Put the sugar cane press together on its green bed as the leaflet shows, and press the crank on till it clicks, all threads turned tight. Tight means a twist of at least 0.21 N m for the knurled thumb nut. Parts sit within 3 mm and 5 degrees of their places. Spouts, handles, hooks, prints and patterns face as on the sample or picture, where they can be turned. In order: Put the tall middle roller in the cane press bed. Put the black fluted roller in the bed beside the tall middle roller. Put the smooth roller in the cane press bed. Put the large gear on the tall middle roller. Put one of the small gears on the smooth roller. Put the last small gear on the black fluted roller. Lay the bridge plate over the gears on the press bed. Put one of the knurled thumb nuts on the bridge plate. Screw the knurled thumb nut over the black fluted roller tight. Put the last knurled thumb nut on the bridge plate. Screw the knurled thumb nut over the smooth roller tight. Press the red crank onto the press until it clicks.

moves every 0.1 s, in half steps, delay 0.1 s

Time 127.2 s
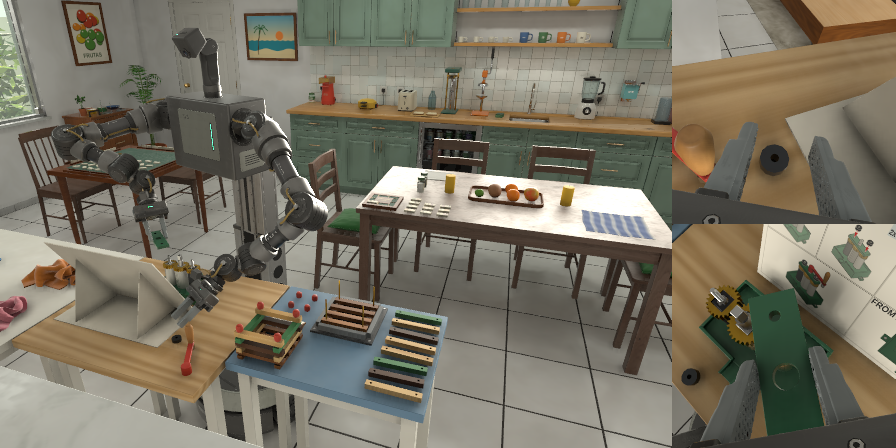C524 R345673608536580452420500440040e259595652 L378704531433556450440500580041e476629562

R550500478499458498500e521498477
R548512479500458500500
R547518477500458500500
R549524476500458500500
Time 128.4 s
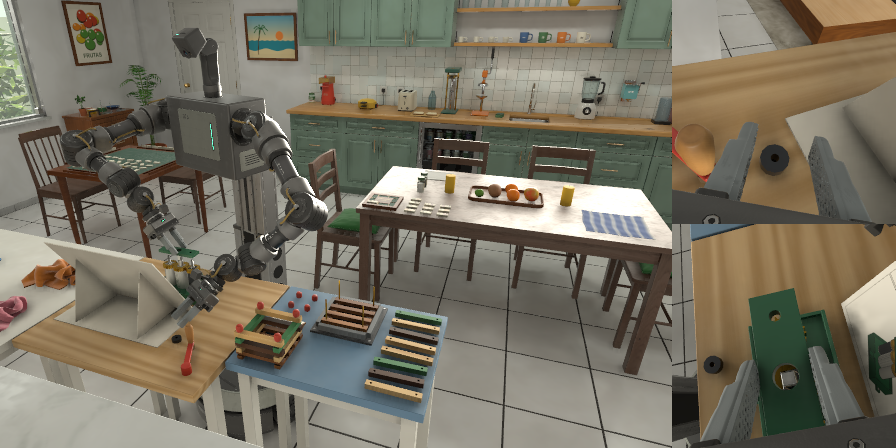C524 R364680599558579479465500406040e273599640 L378704531433556450440500580041e476629562

R500502500
R500506500498498501500
R501514502
R501520502
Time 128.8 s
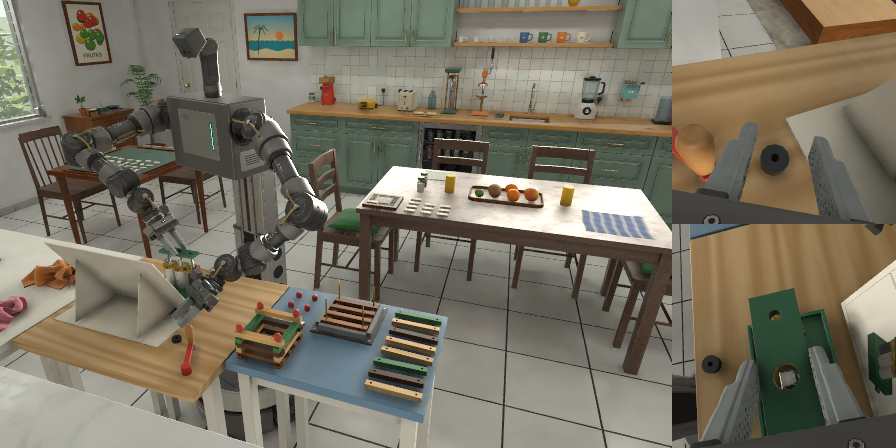C524 R364681599557579479466500406040e273600640 L378704531433556450440500580041e476629562

R501522502
R498518501
R498512501
hold
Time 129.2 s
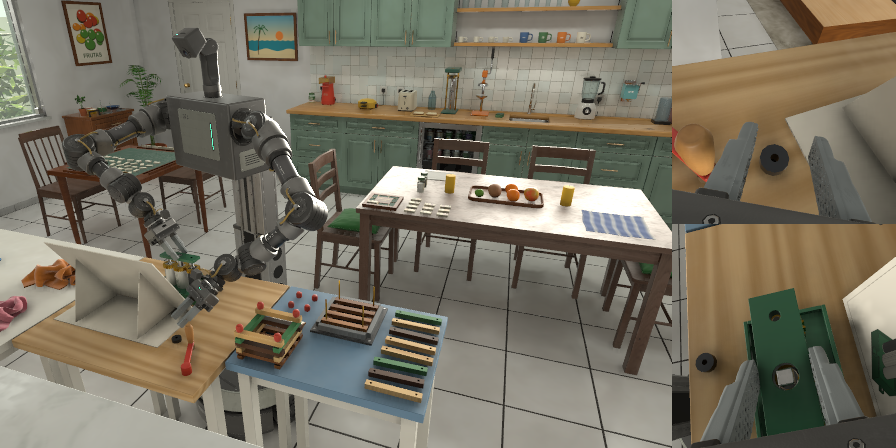C524 R364685599557579479466500406040e274603640 L378704531433556450440500580041e476629562

hold
hold
R500502500
R500510500
R500520500
